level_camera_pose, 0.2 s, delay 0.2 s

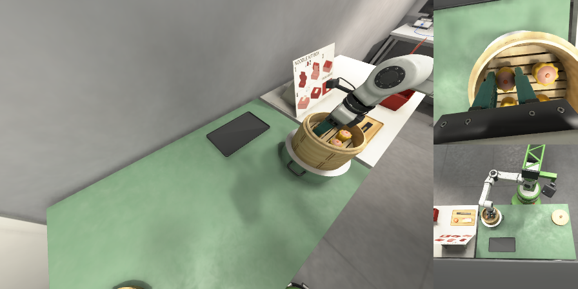R 369 377 361, -16 97 18, 75 0 67, 33. Base. Head -24 52. Camera 575, 0 79 61, 100 0 0
R592594340484597518575500567033 B500500500 E500500

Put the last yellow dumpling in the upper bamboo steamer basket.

R592597340484597518575500567045 E501500
